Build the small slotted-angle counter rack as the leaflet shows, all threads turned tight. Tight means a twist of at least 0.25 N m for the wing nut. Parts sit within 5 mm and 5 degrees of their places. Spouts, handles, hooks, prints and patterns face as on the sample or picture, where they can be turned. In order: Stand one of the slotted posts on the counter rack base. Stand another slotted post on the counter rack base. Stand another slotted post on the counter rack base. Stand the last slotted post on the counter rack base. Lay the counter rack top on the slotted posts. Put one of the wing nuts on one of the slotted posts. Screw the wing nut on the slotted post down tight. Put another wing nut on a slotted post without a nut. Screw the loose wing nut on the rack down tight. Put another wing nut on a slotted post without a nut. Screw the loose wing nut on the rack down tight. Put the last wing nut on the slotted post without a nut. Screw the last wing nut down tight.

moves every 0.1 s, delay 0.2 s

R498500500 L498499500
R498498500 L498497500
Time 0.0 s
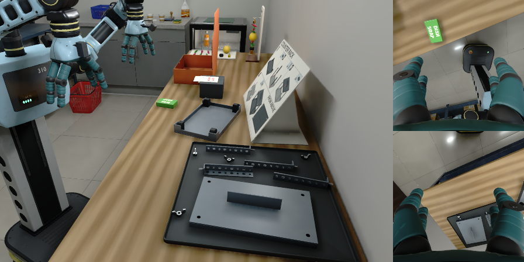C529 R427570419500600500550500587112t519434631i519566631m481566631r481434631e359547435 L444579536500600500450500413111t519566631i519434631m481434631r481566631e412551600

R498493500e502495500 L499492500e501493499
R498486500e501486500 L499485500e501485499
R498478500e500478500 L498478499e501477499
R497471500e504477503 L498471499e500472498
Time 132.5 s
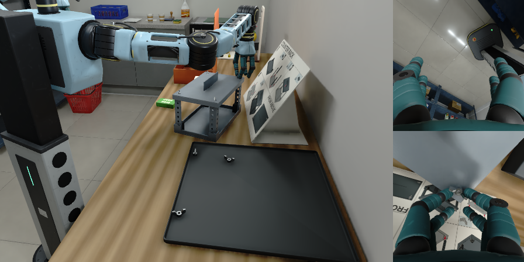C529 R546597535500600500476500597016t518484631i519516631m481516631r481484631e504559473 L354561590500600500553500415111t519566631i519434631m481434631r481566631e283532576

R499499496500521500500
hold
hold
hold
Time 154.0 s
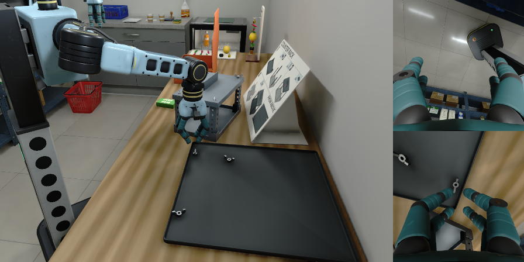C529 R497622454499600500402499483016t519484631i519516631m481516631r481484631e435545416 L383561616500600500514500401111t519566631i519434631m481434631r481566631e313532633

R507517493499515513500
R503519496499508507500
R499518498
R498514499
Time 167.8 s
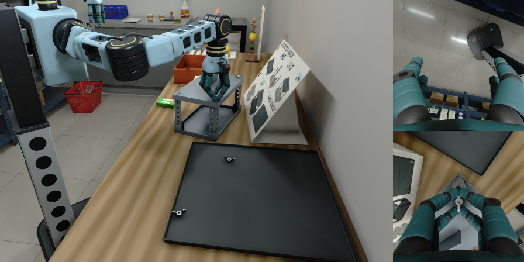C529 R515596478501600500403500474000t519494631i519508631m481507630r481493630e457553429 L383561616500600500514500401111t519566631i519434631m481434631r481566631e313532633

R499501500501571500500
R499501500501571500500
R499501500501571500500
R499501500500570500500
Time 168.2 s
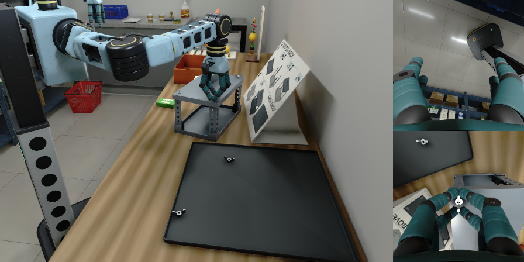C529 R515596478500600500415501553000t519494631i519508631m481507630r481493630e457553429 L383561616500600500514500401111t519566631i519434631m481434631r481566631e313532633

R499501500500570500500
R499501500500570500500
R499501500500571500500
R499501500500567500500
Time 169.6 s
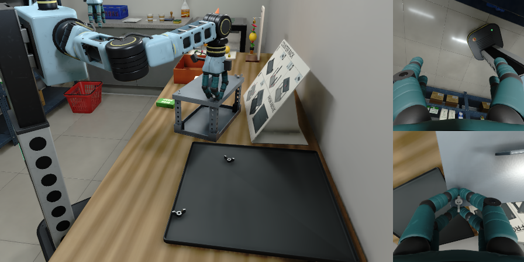C529 R515596478500600500552500585000t519494631i519508631m481507630r481493630e457553429 L383561617500600500514500401111t519566631i519434631m481434631r481566631e313532633

R500483500500477500500t500491499i500509499m500509499r500492499
R501487500500455500500t500491499i500507499m500507500r500492500
R502493501500439500500t500495499r500495500
R503497502500432500500
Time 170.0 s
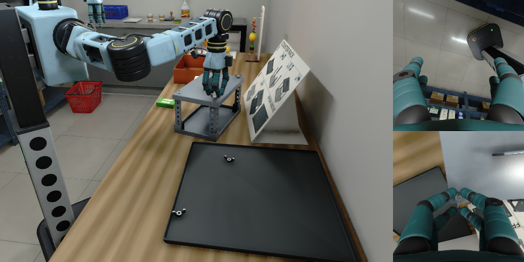C529 R515592478500600500546500589007t519489631i519512631m481511631r481489631e458553430 L383561616500600500514500401111t519566631i519434631m481434631r481566631e313532633

R503499503500430500500
R501500504500429500500
R499500506500429500500
R497499507500429500500
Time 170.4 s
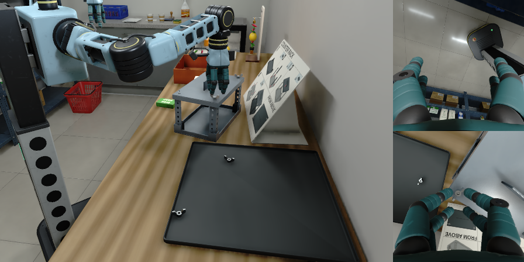C529 R517591478500600500473500596017t519484631i519516631m481516631r481484631e459554431 L383561616500600500514500401111t519566631i519434631m481434631r481566631e313532633

R495499507500430500500
R493499507500430500500
R491500505500430500500
R489500503500429500500
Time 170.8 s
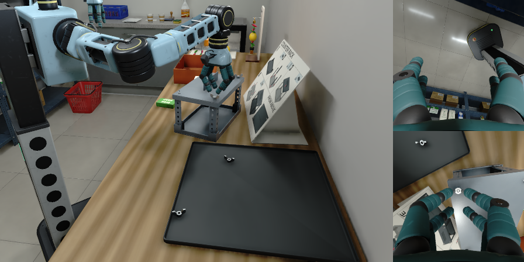C529 R516591481500600500411500545017t519484631i519517631m481516631r481484631e460554432 L383561616500600500514500401111t519566631i519434631m481434631r481566631e313532633

R489499500500429500500
R489499497500429500500
R490499494500430500500
R492499491500430500500
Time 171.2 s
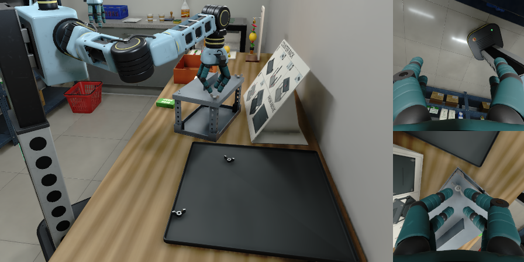C529 R514591482500600500407500464017t519484631i519517631m481516631r481484631e459554431 L383561616500600500514500401111t519566631i519434631m481434631r481566631e313532633

R494499490500429500500
R496499489500429500500
R498500488500429500500
R500500488500430501500
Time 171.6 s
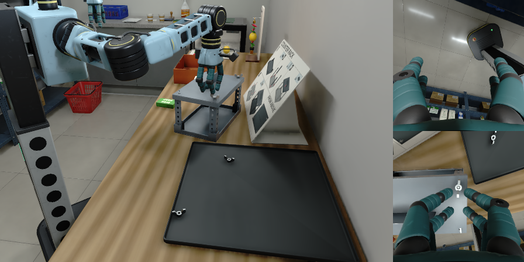C529 R511591480500600500454500411017t519484631i519517631m481516631r481484631e457552428 L383561616500600500514500401111t519566631i519434631m481434631r481566631e313532633

R502499489500430501500
R504499490500430500500
R506499492500429500500
R508500494500429500500
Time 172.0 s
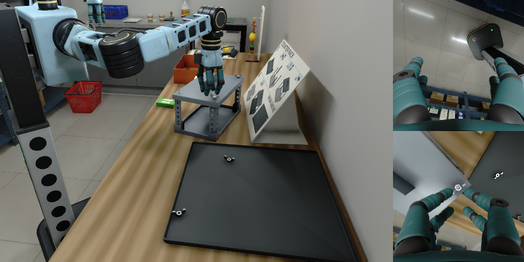C529 R511591476500600500544500410017t519484631i519517631m481516631r481484631e454550427 L383561616500600500514500401111t519566631i519434631m481434631r481566631e313532633

R509500496500429500500
R510501498500429500500
R510507500500429500500
R510513501500433500500
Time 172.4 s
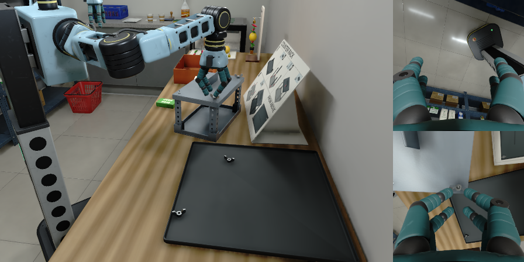C529 R514591473500600500596500472017t519484631i519517631m481516631r481484631e455550427 L383561616500600500514500401111t519566631i519434631m481434631r481566631e313532633

R506512502500453500500
R502507501500475500500
hold
hold
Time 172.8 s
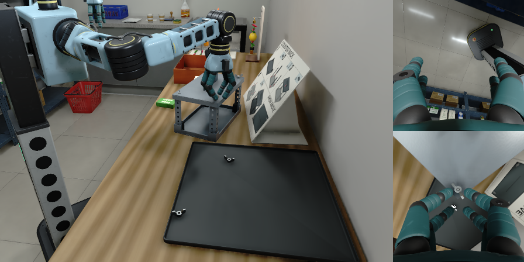C529 R518594474500600500589500546017t519484631i519517631m481516631r481484631e457552429 L383561616500600500514500401111t519566631i519434631m481434631r481566631e313532633

hold
hold
R496502498500522500500
R492504497500544500500
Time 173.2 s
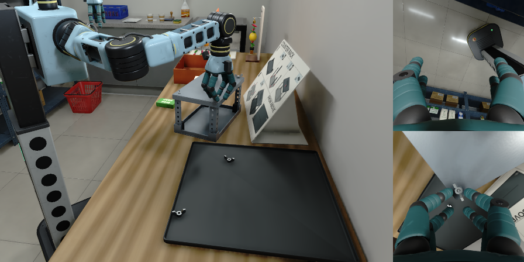C529 R518595474500600500585500553017t519484631i519517631m481516631r481484631e457552429 L383561616500600500514500401111t519566631i519434631m481434631r481566631e313532633

R489504498500560499500
R488502499500565499500
R488500501500566500500
R489499503500567500500i500499500m500499500r500501500
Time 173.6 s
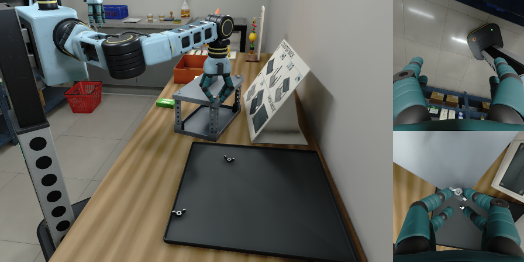C529 R516596473500600500600500507017t519484631i519517631m481516631r481484631e455551427 L383561616500600500514500401111t519566631i519434631m481434631r481566631e313532633

R490500506500567500500t500504499i500492498m500493498r500508498
R491500507500567500500t500509497i500485495m500486495r500514495
R493499508500567500500t500510496i500483493m500485493r500516493
R494499509500567500500t500507497i500489495m500492496r500508496
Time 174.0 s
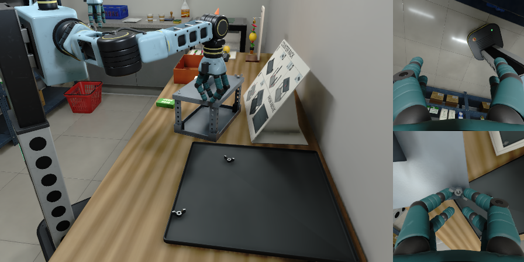C529 R513596474500600500581500442016t519484630i519516631m481515630r481485630e454549426 L383561616500600500514500401111t519566631i519434631m481434631r481566631e313532633

R496499510500566499500t500504499i500493498m500498500r500502500
R498499511500566499500t500502500i500497499m500501501r500499501
R500499511500567499500t500501501i500498500m500502502r500497502
R502499510501567500500i500499500m500503502r500497502
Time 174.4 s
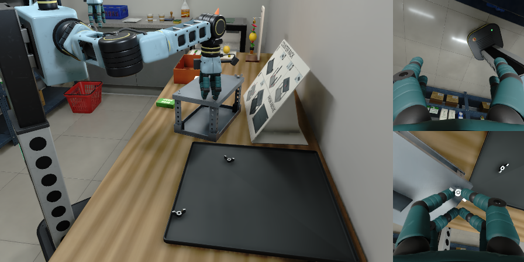C529 R511596477500600499517499401008t519487629i519511629m481506627r481494627e454549426 L383561616500600500514500401111t519566631i519434631m481434631r481566631e313532633

R504499509500567500500t499500500i500499500m500504502r500496502
R506500508500566500500i500499500r500496501
R507500506500566500500t500499500i499500500m500503501
R508500505500567499500
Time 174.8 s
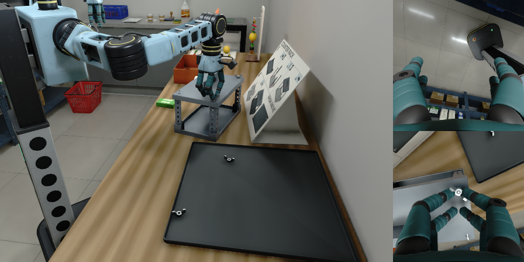C529 R512596481500600500435500424011t518486631i519513631m481510630r481490630e457552428 L383561616500600500514500401111t519566631i519434631m481434631r481566631e313532633

R509500503500567499500m500502500r500498500
R509499501500567500500i499500500
R509499499500566500500
R509499497500566500500i499501500m500501500
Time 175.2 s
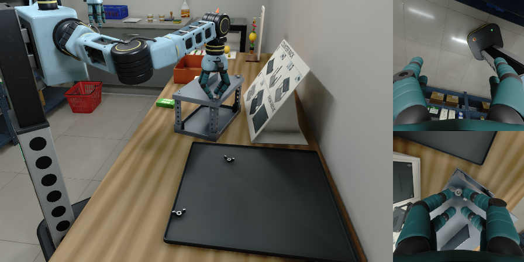C529 R515596482500600500400500493012t518486631i519514631m481512630r481487630e459555431 L383561616500600500514500401111t519566631i519434631m481434631r481566631e313532633

R508500495500566500500r500499501
R507500493500567499500i499500500
R505500492500567499500i499500500
R504499491500567500500
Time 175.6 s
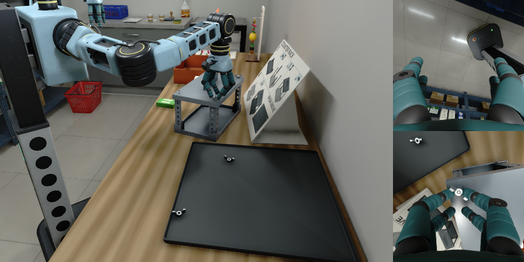C529 R518596481500600500424500565013t518486631i519514631m481513630r481486630e461557433 L383561616500600500514500401111t519566631i519434631m481434631r481566631e313532633

R502499490500566500500
R500499489500566500500
R498499489500566500500
R496499490500563500500
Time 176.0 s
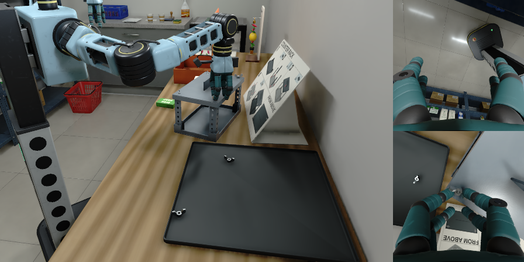C529 R520596479500600500482500598013t518485631i519514631m481513630r481486631e461557433 L383561616500600500514500401111t519566631i519434631m481434631r481566631e313532633

R496499493500545500500
R497499496500524500500
hold
hold
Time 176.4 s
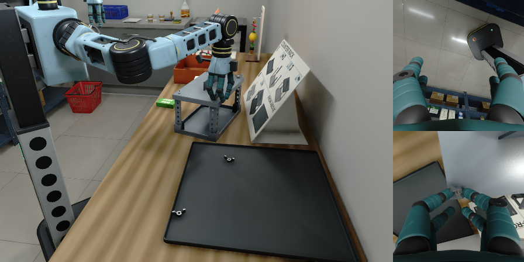C529 R519596475500600500551500586013t518485631i519515631m481513630r481486631e459555430 L383561616500600500514500401111t519566631i519434631m481434631r481566631e313532633

hold
hold
R501497503500477500500
R502495507500454500500
R502492510500437500500e509505507
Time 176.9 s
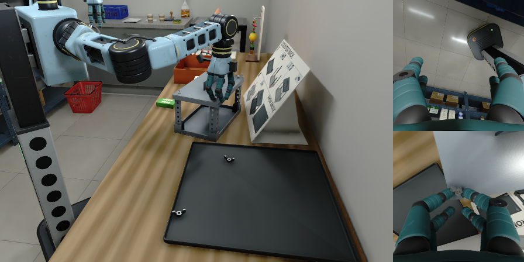C529 R519596475500600500557500582013t518485631i519515631m481513630r481486631e459554430 L383561616500600500514500401111t519566631i519434631m481434631r481566631e313532633

R500491511500432500500t500499500i500501500m500503501r500498500
R497490511500430499500
R495490511500429500500
R493492510500429500500i500501500
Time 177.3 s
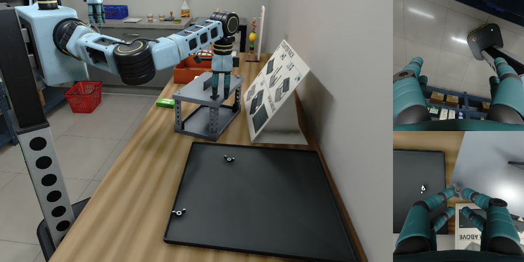C529 R520595477499600500510500600013t519485631i519515631m481513630r481486631e461556432 L383561616500600500514500401111t519566631i519434631m481434631r481566631e313532633

R492494509500430500500
R490497507500430500500
R489498504500430500500
R488499502500429500500
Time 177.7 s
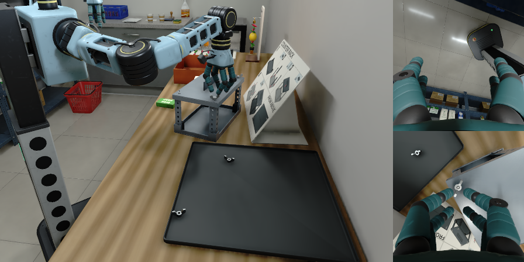C529 R519592481500600500433500574015t519484631i519516631m481516631r481484631e462557434 L383561616500600500514500401111t519566631i519434631m481434631r481566631e313532633

R487499500500429500500
R488499497500430500500
R488500495500430500500
R490501493500430500500
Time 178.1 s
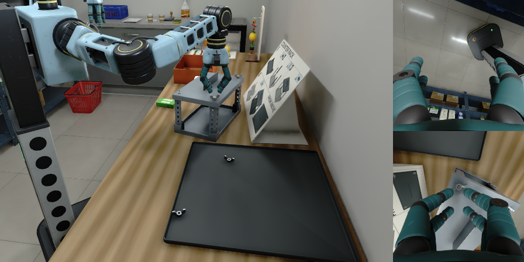C529 R515591482500600500400500490015t519484631i519516631m481516631r481484631e460555432 L383561616500600500514500401111t519566631i519434631m481434631r481566631e313532633

R491502492500429501500
R493507491500429501500
R495512490500437501500
R498513496500476500500
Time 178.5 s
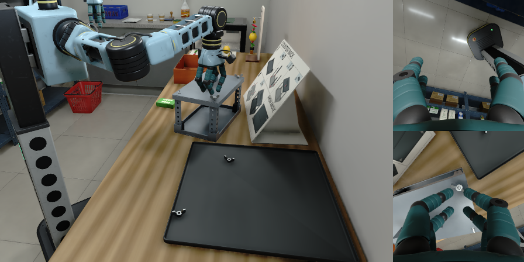C529 R512591481500600500432500427016t519484631i519516631m481516631r481484631e457552429 L383561616500600500514500401111t519566631i519434631m481434631r481566631e313532633

R500510503500520499500
R502506508500553499500
R504502509500566499500
R506500508500570500500
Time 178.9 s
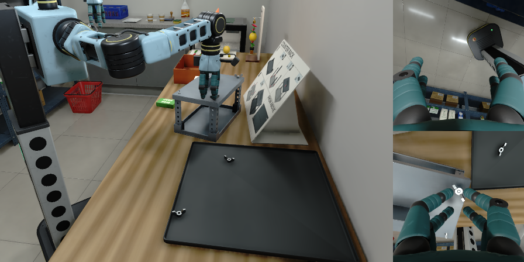C529 R511596479500600499475499403016t519484631i519516631m481516631r481484631e456551427 L383561616500600500514500401111t519566631i519434631m481434631r481566631e313532633

R508499507501570500500
R509500504500571500500
R509500503500571499500
R509499500500571499500
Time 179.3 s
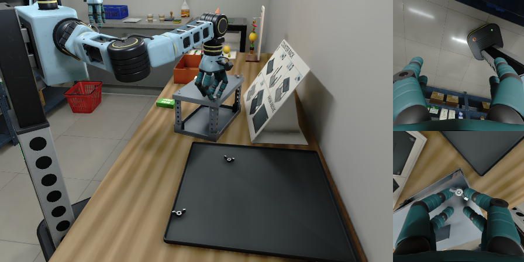C529 R513596482500600500419500441016t518484631i519516631m481516631r481484631e458554430 L383561616500600500514500401111t519566631i519434631m481434631r481566631e313532633

R510499498500571499500
R509499496500571500500
R508499494500571500500
R506499492500570500500
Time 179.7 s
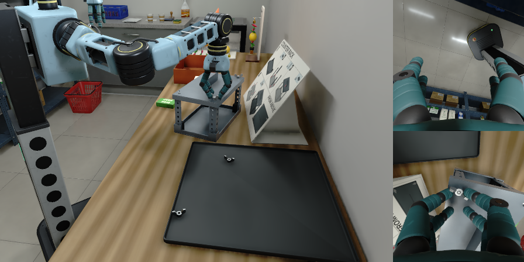C529 R516596482500600500402500521016t518484631i519516631m481516631r481484631e460556432 L383561616500600500514500401111t519566631i519434631m481434631r481566631e313532633

R505500491500570500500t500500501
R502499490500570500500
R500499489500571500500i500499500
R498499488500571499500
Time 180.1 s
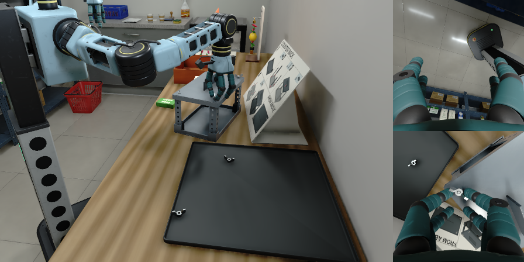C529 R519596480500600500458500591016t518484631i519516631m481516631r481484631e461557433 L383561616500600500514500401111t519566631i519434631m481434631r481566631e313532633

R496500489500567500500
R497499492500548500500t501501499
R497499496500526500500
Ri500499500
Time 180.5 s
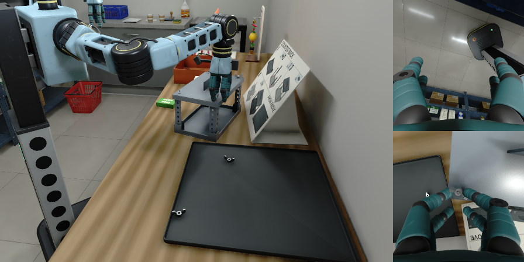C529 R520596476500600500538500592017t518483632i519516631m481516631r481484631e459555431 L383561616500600500514500401111t519566631i519434631m481434631r481566631e313532633

hold
hold
hold
R501497503500477500500t499501499
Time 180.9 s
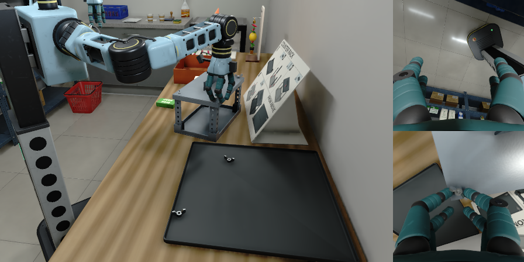C529 R519596475500600500558500581016t519484631i519516631m481516631r481484631e458554430 L383561616500600500514500401111t519566631i519434631m481434631r481566631e313532633

R502495507500454500500
R502492510500436500500e509506508
R500491511500431500500t500500501
R498489511500430500500t500499501
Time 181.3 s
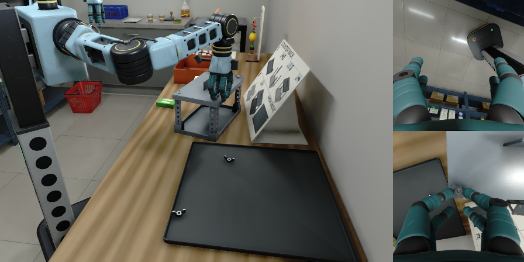C529 R520595476500600500530500595015t518485630i519516631m481516631r481484631e459555431 L383561616500600500514500401111t519566631i519434631m481434631r481566631e313532633

R495490511500430500500i500501500
R493491510500429500500
R491494509500429500500
R490497506500429500500
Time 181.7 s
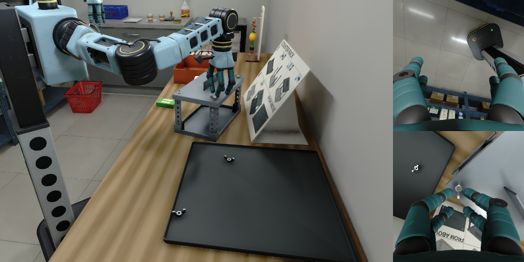C529 R520593480500600500460500592016t518484631i519516631m481516631r481484631e462556433 L383561616500600500514500401111t519566631i519434631m481434631r481566631e313532633

R489499504500430500500
R488499502500430500500
R487499500500430500500
R488499498500430500500
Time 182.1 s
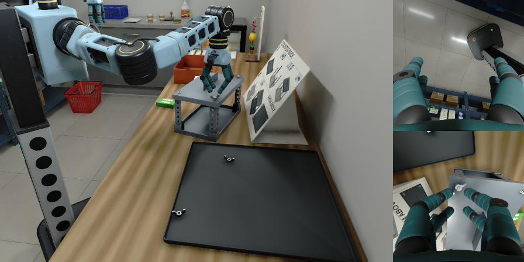C529 R517591482500600500405500532017t518484631i519516631m481516631r481484631e461556433 L383561617500600500514500401111t519566631i519434631m481434631r481566631e313532633

R488500496500429500500
R490500493500429500500
R491502491500429500500
R493507490500430500500
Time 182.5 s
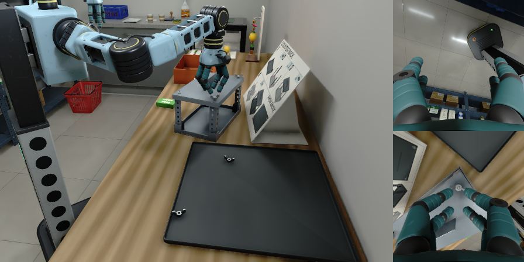C529 R513591482500600500418500443017t518484631i519517631m481516631r481484631e459554431 L383561616500600500514500401111t519566631i519434631m481434631r481566631e313532633

R495512490500437501500
R497513496500476500500
R500511503500520500500
R502506508500553500500
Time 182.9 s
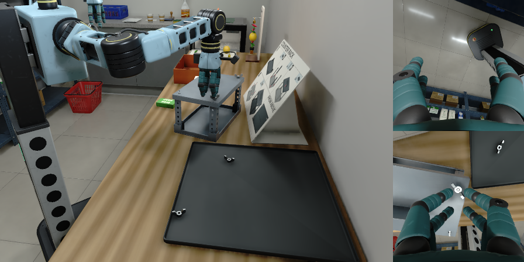C529 R511594479500600500481500402017t518484631i519517631m481516631r481484631e455550427 L383561616500600500514500401111t519566631i519434631m481434631r481566631e313532633

R505503509500566500500
R506500508500569500500
R508499506500570499500
R509499504500570499500i500499500
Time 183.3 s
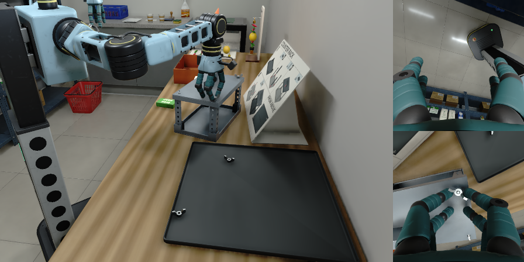C529 R512596481500600500440499420017t518484631i519517631m481516631r481484631e457552428 L383561617500600500514500401111t519566631i519434631m481434631r481566631e313532633

R510500502500570499500
R510500500500571500500
R510499498500571500500
R509499496500571500500t501501499i500498499
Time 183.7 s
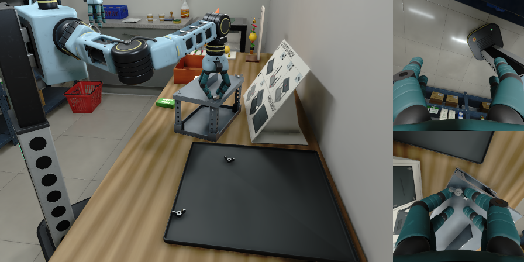C529 R515596482500600500400500500017t518483631i519517631m481516631r481484631e460555431 L383561617500600500514500401111t519566631i519434631m481434631r481566631e313532633

R508499493500570499500
R506500491500570499500
R504499490500570500500
R502499489500570500500
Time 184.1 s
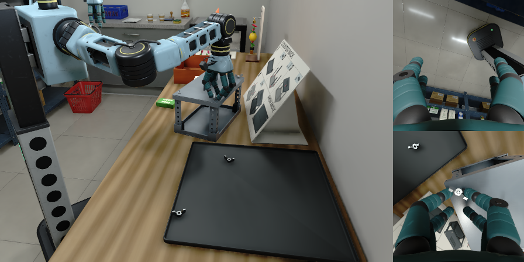C529 R519596481500600500432500574017t519484631i519517631m481516631r481484631e461557433 L383561616500600500514500401111t519566631i519434631m481434631r481566631e313532633

R500499489500570500500t500501500
R498499488500571500500
R496499489500567500500
R496499493500548500500i500498500
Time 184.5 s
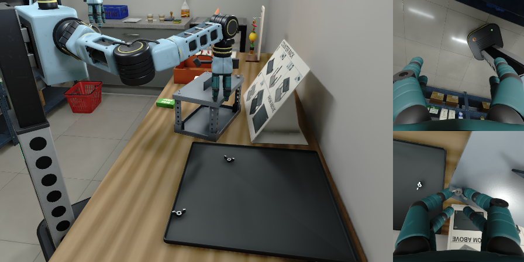C529 R520597478500600500498500600017t519484631i519517631m481516631r481484631e460556432 L383561616500600500514500401111t519566631i519434631m481434631r481566631e313532633

R497499496
Rt500500501
hold
Ri500497499
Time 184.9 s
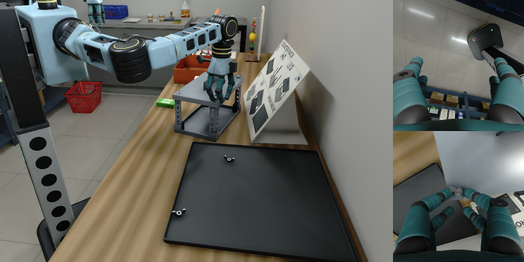C529 R519596475500600500557500582016t519484631i519516631m481516631r481484631e459554430 L383561616500600500514500401111t519566631i519434631m481434631r481566631e313532633

Rt500501500
R499498502500488500500
R501496505500466500500
R502493508500445500500t500501499
R501491510500434500500t500500499i500500499
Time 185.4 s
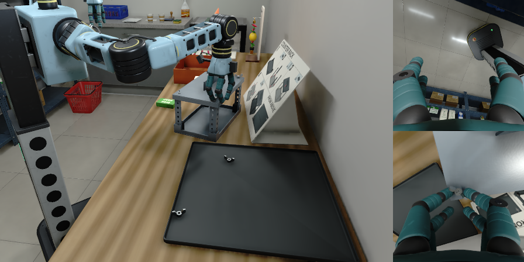C529 R519596475500600500557500582016t519484632i519516631m481516631r481484631e459554430 L383561617500600500514500401111t519566631i519434631m481434631r481566631e313532633

R499490511500431500500i500501500
R496489511500430500500t500499500i500502501
R494490510500430500500
R492493509500429500500
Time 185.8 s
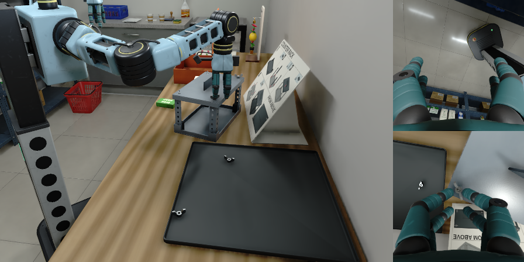C529 R520594478500600500489500599014t519485631i519514630m481516631r481484631e461557433 L383561616500600500514500401111t519566631i519434631m481434631r481566631e313532633

R491495508500429500500
R489497506500429500500
R488499503500430500500
R488500501500430500500
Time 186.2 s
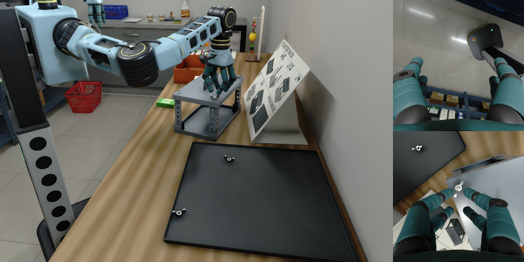C529 R518591482500600500419500559016t519484631i519516631m481516631r481484631e462558434 L383561616500600500514500401111t519566631i519434631m481434631r481566631e313532633

R488499499501430500500
R488499496500429500500
R489500494500430500500
R490501492500430500500
